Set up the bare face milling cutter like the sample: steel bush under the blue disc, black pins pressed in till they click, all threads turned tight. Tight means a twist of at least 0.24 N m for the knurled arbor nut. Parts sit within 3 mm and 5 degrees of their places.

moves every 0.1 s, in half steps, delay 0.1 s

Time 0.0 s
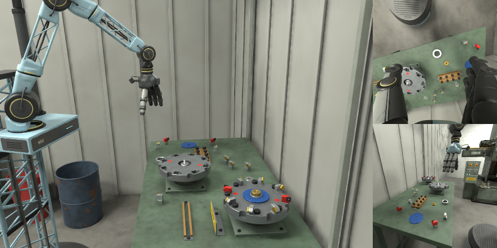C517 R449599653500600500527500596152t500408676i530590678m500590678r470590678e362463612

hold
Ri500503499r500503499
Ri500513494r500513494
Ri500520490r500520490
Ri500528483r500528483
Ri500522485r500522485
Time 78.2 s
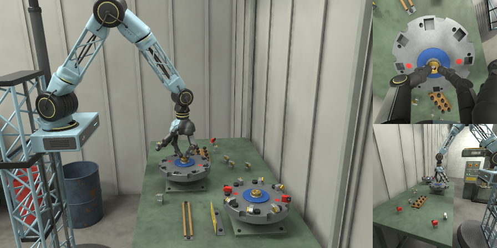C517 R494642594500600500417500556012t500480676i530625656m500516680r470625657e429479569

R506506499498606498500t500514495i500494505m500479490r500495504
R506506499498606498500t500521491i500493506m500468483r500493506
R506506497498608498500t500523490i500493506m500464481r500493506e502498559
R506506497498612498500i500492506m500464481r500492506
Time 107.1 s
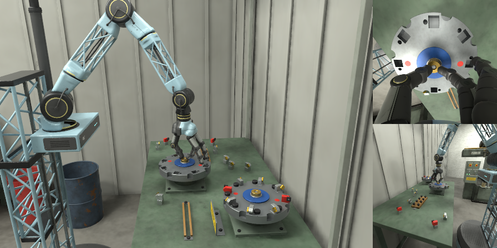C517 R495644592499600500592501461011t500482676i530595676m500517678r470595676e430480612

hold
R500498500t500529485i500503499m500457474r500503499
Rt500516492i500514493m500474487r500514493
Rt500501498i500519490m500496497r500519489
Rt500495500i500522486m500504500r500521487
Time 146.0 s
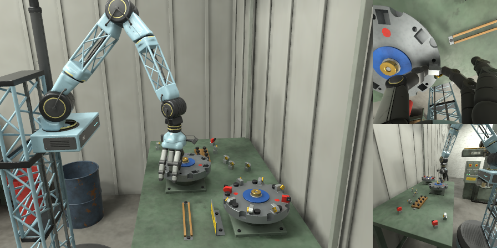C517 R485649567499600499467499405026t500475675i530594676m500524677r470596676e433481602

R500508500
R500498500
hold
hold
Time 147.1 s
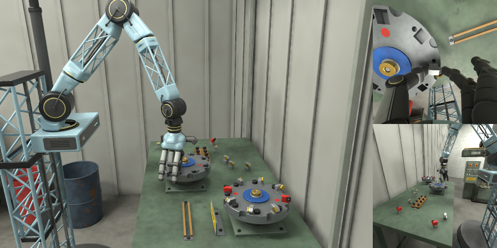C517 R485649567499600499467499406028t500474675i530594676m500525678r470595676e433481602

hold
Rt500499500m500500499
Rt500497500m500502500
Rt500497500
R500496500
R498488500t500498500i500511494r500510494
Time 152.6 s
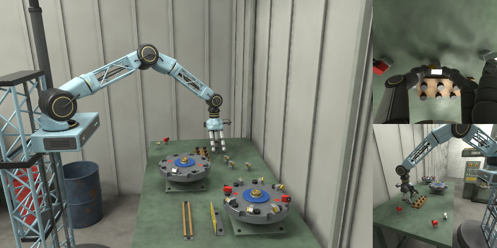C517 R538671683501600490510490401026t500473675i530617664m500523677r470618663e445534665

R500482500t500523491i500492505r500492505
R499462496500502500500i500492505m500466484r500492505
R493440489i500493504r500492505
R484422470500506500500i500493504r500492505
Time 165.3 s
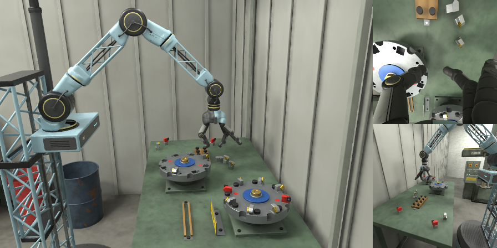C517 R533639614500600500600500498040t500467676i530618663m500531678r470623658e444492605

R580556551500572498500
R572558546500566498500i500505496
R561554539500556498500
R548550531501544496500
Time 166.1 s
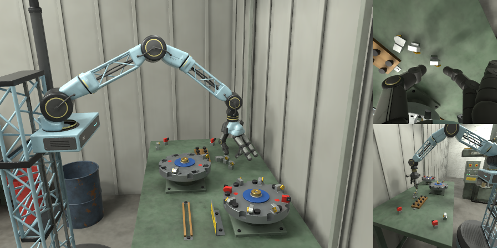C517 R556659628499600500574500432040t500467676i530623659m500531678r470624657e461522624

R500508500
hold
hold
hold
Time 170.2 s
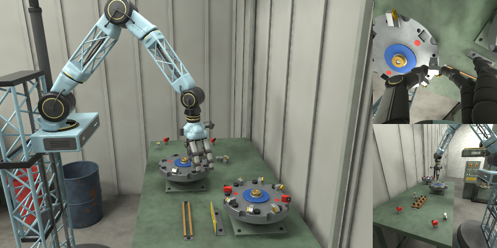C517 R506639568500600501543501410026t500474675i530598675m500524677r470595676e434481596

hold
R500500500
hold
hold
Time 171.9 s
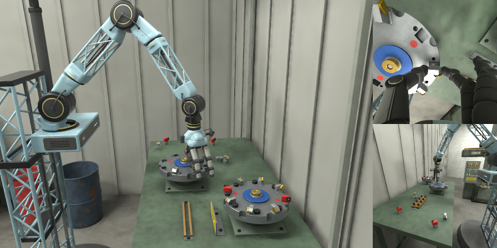C517 R506647568499600499544500410026t500474675i530598675m500524677r470595676e439486596

R500510500
R500510500
R500508500
R500498500
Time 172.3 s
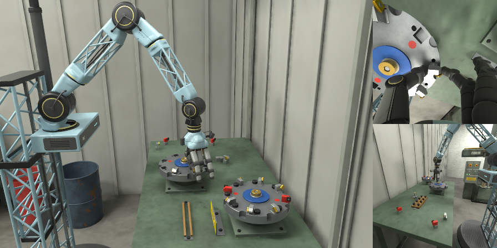C517 R506649568499600499544500410026t500474675i530598675m500524677r470595676e441487596

hold
hold
hold
hold
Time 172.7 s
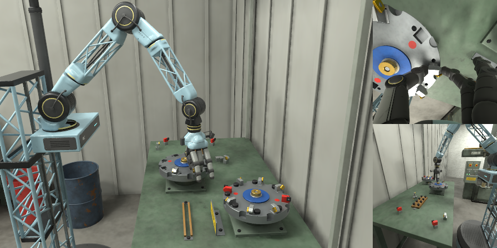C517 R506649568499600499544500410026t500474675i530598675m500524677r470595676e441487596

hold
Rt500518493i500499500m500472488
Rt500507498m500489497
Rt500499500i500501500m500500501
Ri500501500m500501500
R500498500t500499500
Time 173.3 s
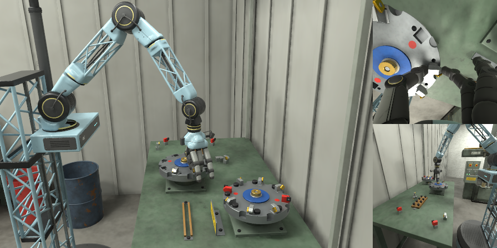C517 R506649568499600499544500410029t500473675i530598675m500526678r470595676e441487596

Rm500500499
Rt500498499m500502499
Rt500497499
R500498500m500502500
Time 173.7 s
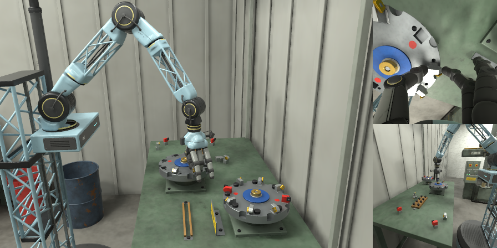C517 R506649568499600499544500410033t500471675i530598675m500527677r470595676e441487596

R498488500i500502499r500502499
R500474500t500498501i500514492m500502501r500515492
R501452506t500498501i500516491m500502500r500520489
R508440515i500514491m500502500r500520488
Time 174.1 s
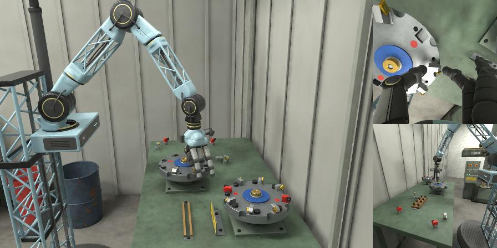C517 R506643568500600499544500410038t500468675i530609669m500529678r470607670e437484597

R525442542500498500500i500509494r500516489
R541458568500494500500i500506495r500510492
R554478590500492500500r500506494
R561494603500492500500t500499500i500508493r500504496
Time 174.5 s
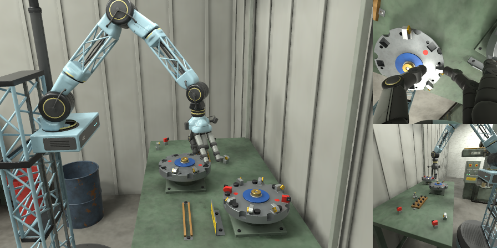C517 R513634579500600499547499412040t500468676i530617664m500530678r470621660e434482601

R564508608500494500500i500507494r500504496
R564516606500494500500
R563524603500492500500
R563528603502492498500
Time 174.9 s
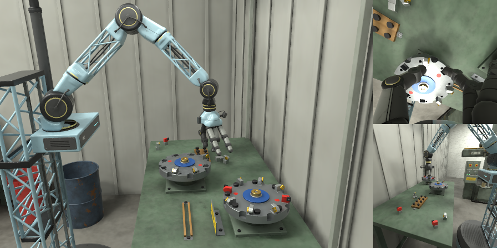C517 R526636602499600499551499414040t500467676i530624657m500531678r470621660e439488612

R561534603502492498500
R561536603500492498500
R561542601500492498500
R559546599500494498500
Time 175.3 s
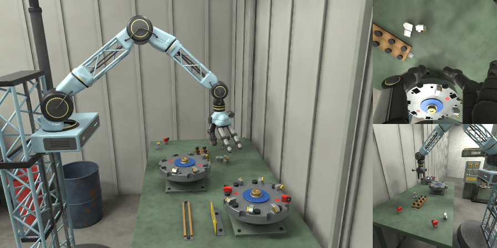C517 R540644624499600499556500417040t500467676i530624657m500531678r470621660e447500623

R554550590502494498500
R546552577502494498500
R533550553
R520544531500498498500
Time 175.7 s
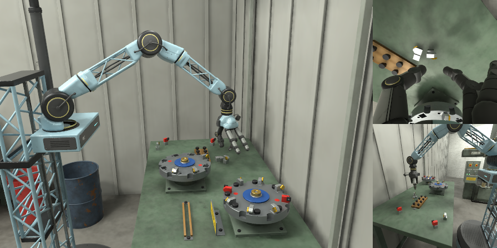C517 R550655643499600500560500420040t500467676i530624657m500531678r470621660e455517632

R509530511
R502518502
hold
R498502498
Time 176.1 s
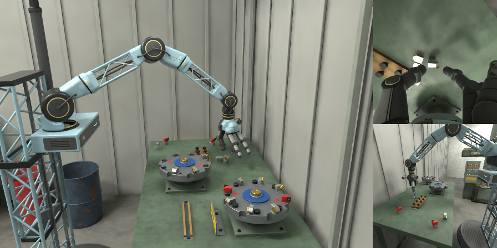C517 R552661645500600500560500420040t500467676i530624657m500531678r470621660e458524634

hold
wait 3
R500500498
hold
hold
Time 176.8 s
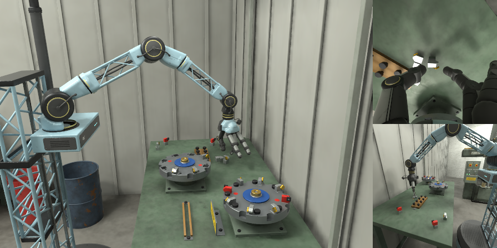C517 R552661645500600500560500420040t500467676i530624657m500531678r470621660e458523634

hold
R498504502
R495510503
R494516503
R494522503
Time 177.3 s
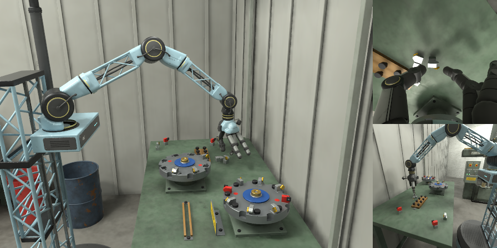C517 R552662645500600500560500420040t500467676i530624657m500531678r470621660e458524634

R495528503
R500532502t500501500m500499500r500504496
R500528500t500504500m500496500
R500520500
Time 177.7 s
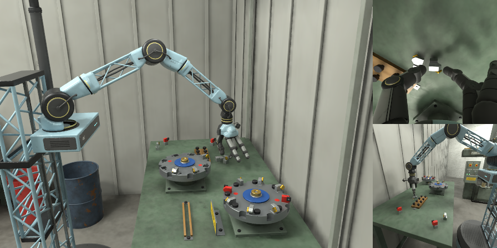C517 R551669646500600500560500420040t500467676i530624657m500530678r470621661e460528635

R500512500t500504500m500496500r500504496
R500506500t500504500m500496500
Rt500504500m500496500
Rt500501500m500501500
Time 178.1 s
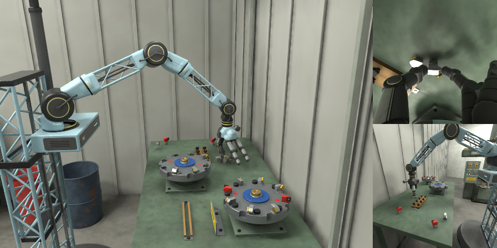C517 R551671646500600500560500420032t500471675i530624657m500526678r470620661e460529635

Rt500507498i500497502m500488496r500503497
Rt500516494i500493506m500475490r500499500
Rt500523491i500493506m500465484r500496503
R500488500i500492506m500467485r500495504
R498472500t500523491i500492506m500467485r500496503
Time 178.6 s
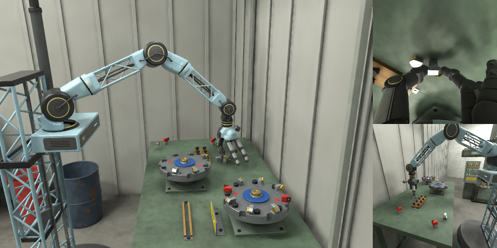C517 R551671646500600500560500420027t500473675i530619662m500523677r470615665e460529635

R496448497500502500500i500492506r500497502
R491428493500506500500i500492505
R476410481500514500500i500492505r500499501
R456404466500526500500i500492505
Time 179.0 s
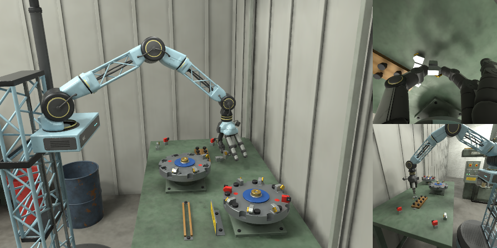C517 R550661646500600500558500419026t500474675i530610669m500523677r470607671e457522635

R440410451502538500500i500492505
R427424442502546500500
R416442432500550502500
R411452429500554502500
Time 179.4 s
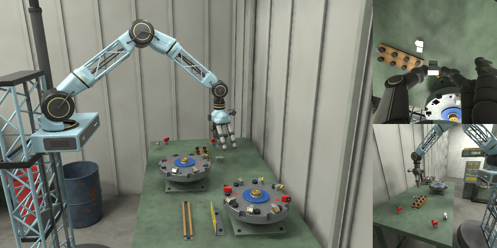C517 R538643636501600501535500407026t500474675i530600674m500523677r470608670e445502632

R409462429500556502500
R407468425500558502500
R405476425499558504500
R403482424499558504500e446456495
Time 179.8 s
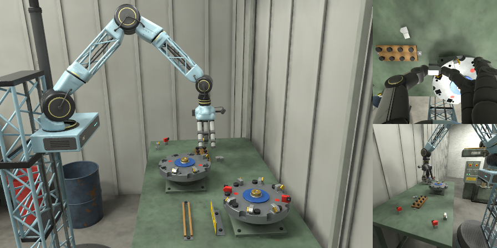C517 R519634621501600501495501400026t500474675i530599675m500523677r470608670e431487629

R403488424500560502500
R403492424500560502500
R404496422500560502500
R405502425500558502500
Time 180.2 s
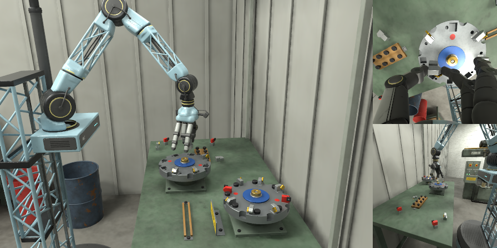C517 R498631604501600501452501412026t500474675i530599675m500523677r470608670e420477626

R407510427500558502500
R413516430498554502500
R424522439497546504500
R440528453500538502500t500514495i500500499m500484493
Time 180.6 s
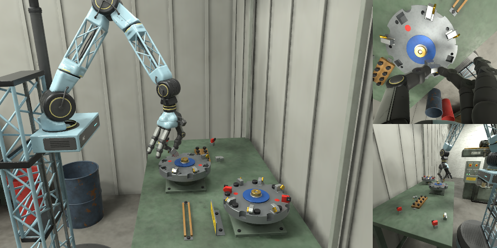C517 R478633588501600501420501440000t500485671i530599675m500504670r470608670e414471621

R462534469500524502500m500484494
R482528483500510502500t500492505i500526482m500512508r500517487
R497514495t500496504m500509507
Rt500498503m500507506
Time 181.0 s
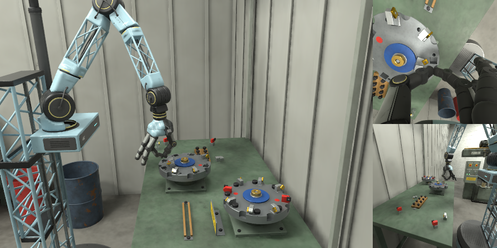C517 R469639581500600501410500457000t500484673i530612667m500507674r470616665e417473618

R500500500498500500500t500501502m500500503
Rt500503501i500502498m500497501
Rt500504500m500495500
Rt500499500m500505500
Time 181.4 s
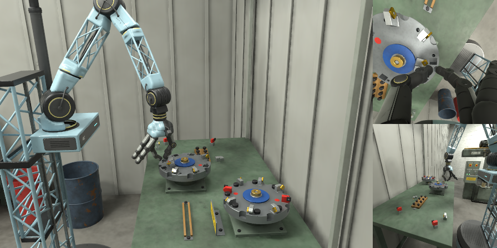C517 R469639581500600500410500457004t500484676i530624658m500511678r470623659e417473619

Rt500494500m500510500
Rt500490500m500513500
Rt500488500m500513500
Rt500488500m500512500
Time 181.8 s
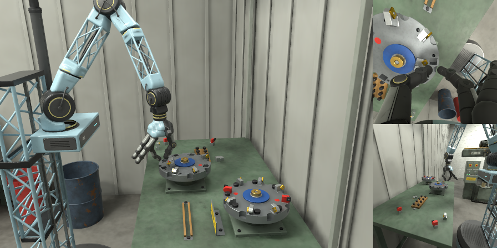C517 R469639581500600500410500457014t500480676i530625657m500518678r470623659e417473619

Rt500490500m500510500
hold
hold
hold
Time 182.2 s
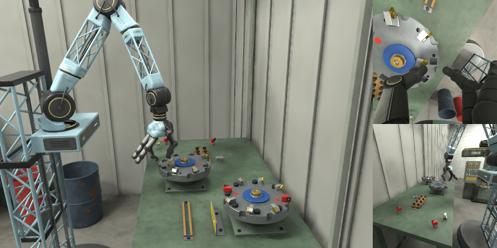C517 R469639581500600500410500457038t500469676i530625657m500530678r470623659e417473619

hold
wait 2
R498486500
R494470497
R477452489
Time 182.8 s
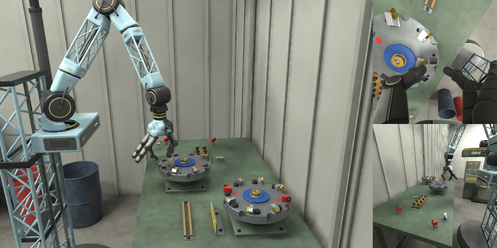C517 R469636581500600500410500457041t500467676i530625657m500531678r470623659e414471619

R462440481
R457444476
R459460478
R470482484
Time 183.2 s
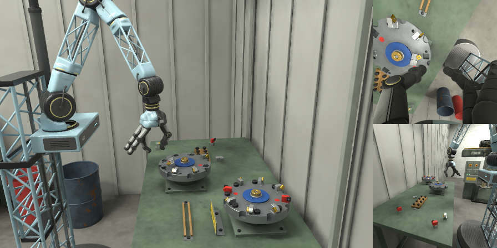C517 R461626577501600500410501457041t500467676i530625657m500531678r470623659e403465616

R483494490500500502500
hold
hold
hold
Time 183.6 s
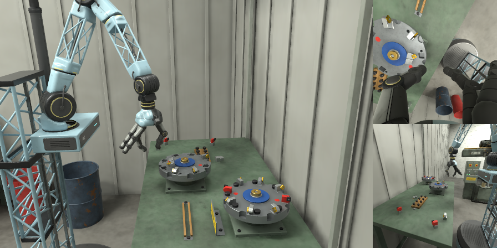C517 R458624575500600500410500457041t500467676i530625657m500531678r470623659e398462613

hold
R500502500e498496484
Re496494473
Re494494473
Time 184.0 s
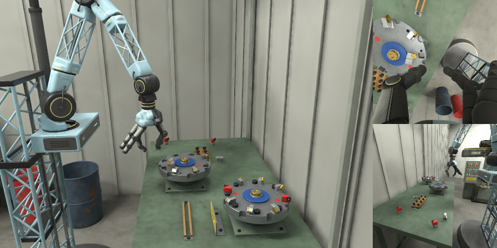C517 R458624575500600500410500457041t500467676i530625657m500531678r470623659e398462612

R498498500e495494477
Re495494477
Re497496477
R500500498e497496477
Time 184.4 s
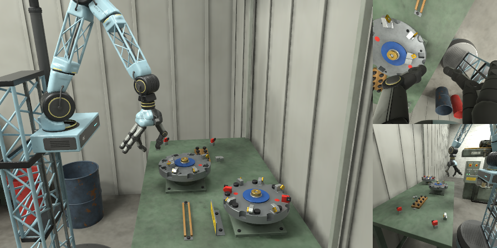C517 R458624575500600500410500457041t500467676i530625657m500531678r470623659e397461607

Re497498479
Re495498479
Re495498479
Re497496479
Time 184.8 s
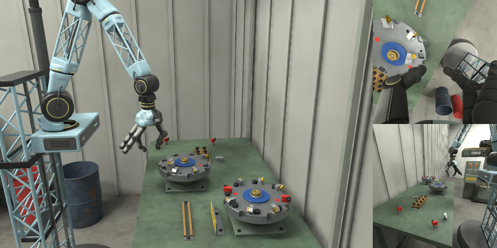C517 R458624575500600500410500457041t500467676i530625657m500531678r470623659e396460601

Re496498481
Re496498481
Re496498481
R498500498e498498482
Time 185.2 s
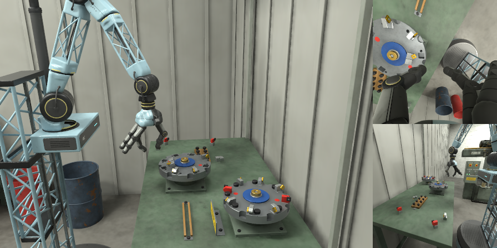C517 R458624575500600500410500457041t500467676i530625657m500531678r470623659e395459598

Re498498484
Re498500484
Re496500481
Re496500481
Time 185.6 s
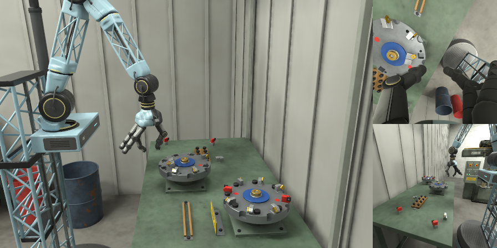C517 R458624575500600500410500457041t500467676i530625657m500531678r470623659e395459595

Re498500484
Rt500501500m500499500e498500484
R500492500m500498500
R500480500t500505499i500497502m500492498r500500499
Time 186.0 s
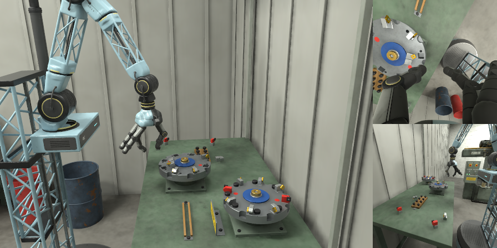C517 R458624575500600500410500457040t500467676i530625657m500531678r470623659e394459591

R502460502496492499500t500502500i500500499m500498500r500502498
R503442505494478501500t500504499i500499501m500494499r500501499
R509432507490460499500t500499500i500502498m500502501r500503497
R513434510485442494500r500505496
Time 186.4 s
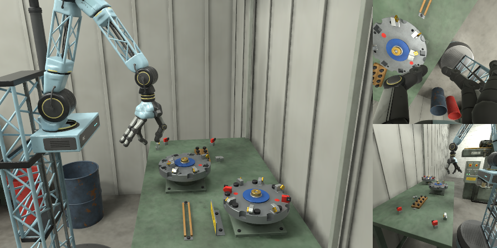C517 R459614575501600497415499447032t500471675i530624657m500526677r470621661e386456591

R515446512481430491500
R515458512481424489500
R518470513482422485500
R517480510484422482500
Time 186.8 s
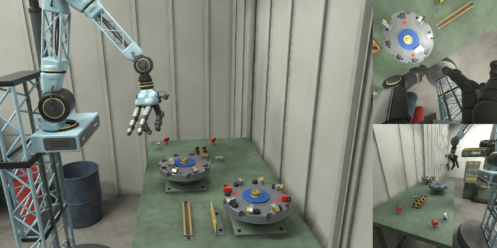C517 R462603578513598487454494411035t500469675i530624657m500528678r470623658e372453592

R513488512490432483500
R511492510494446485500
R509496505496454487500
R509498505498458488500
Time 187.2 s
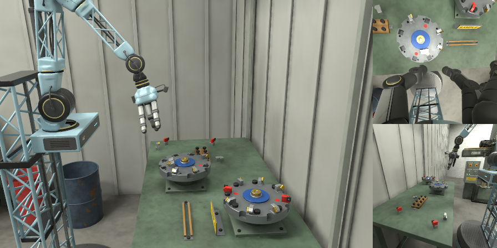C517 R466600580530595490500490401035t500469675i530624657m500528678r470623658e364452591

R506500503499466490500
R506502503499476492500
R504502503501480494500
R503500505501478494500
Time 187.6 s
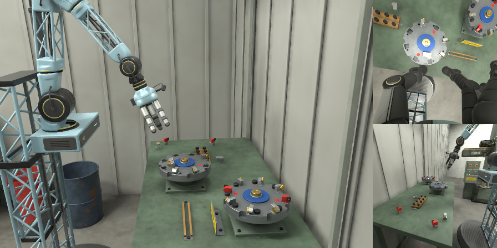C517 R467600581538592497522487403035t500469675i530624657m500528678r470623658e361452590

R504500503501478494500
R506500503501480494500
R506502503501480494500
R505502505501478494500
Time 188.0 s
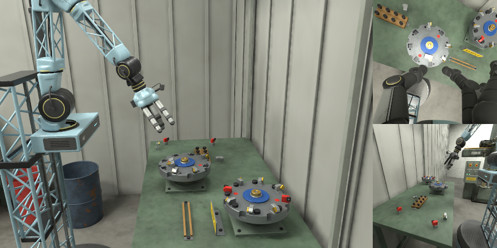C517 R468600582542591503536486408035t500469675i530624657m500528678r470623658e361452590

R504502503501480494500
R504502503501480494500
R506502503503480492500
R506502503503480492500
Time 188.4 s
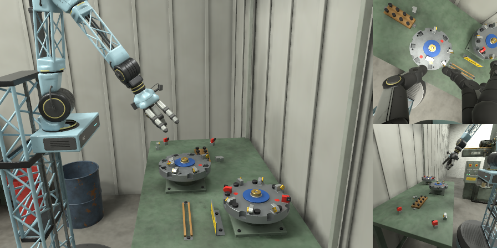C517 R469601582544589510549485414035t500469675i530624657m500528678r470623658e362452589

R506504501501480494500
R506502501501480494500
R506502503503480494500
R506504501503478494500
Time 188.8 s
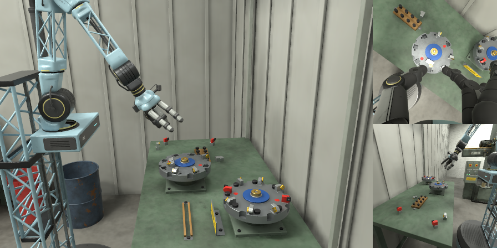C517 R470602583546587518561484422035t500469675i530624657m500528678r470623658e366452589

R508508501503472490500
R510512501506464489500e548508488
R512514502506460489500
R514516502508452489500
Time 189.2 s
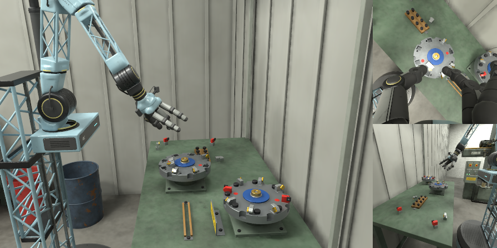C517 R472604584546584530575482437035t500469675i530624657m500528678r470623658e373453588

R516524504512446489500
R518532504514442490500
R518540502514444490500
R516546502513448492500
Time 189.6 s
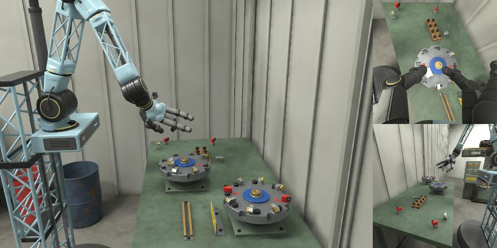C517 R475610585535577554593479470035t500469675i530624657m500528678r470623658e392459583

R514550504513452494500
R514558504513454496500e605562452
R512574504512460498500e596570430
R510582503510468499500e581572420
